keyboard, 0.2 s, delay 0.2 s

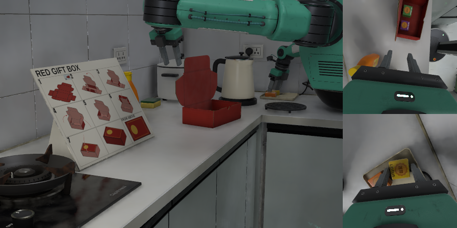R 525 372 2441, -23 95 22, 69 0 72, 62. L 4 154 1699, 23 93 30, 82 -1 -58, 44. Base. Camera 400, 0 20 98, 100 0 0

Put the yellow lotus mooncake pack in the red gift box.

R> x9
